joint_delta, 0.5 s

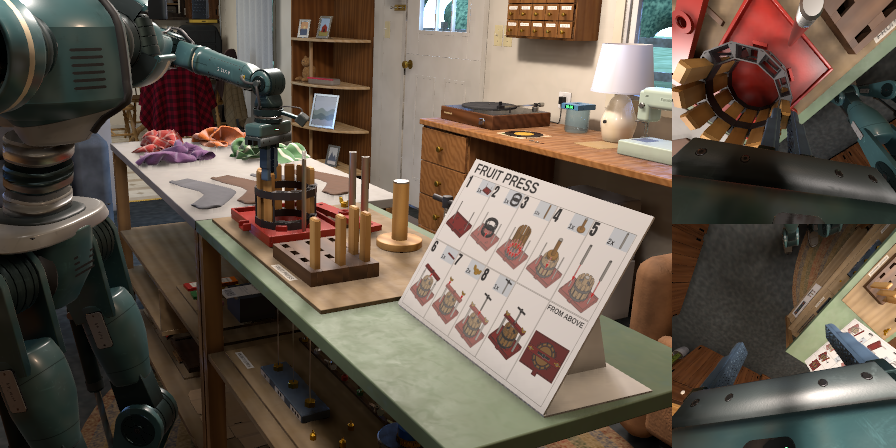R joints -23 135 52 99 -46 99 -138, 381 -249 520, 0 0 -100, 0 100 0, 110. L joints 104 109 -120 125 -104 79 -1, 252 452 158, 0 0 -100, -35 -94 0, 11. Torso joints 485. Base. Camera 797 -1127 519, -23 93 -28, 97 24 1

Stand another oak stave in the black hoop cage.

L499500499499499497500513
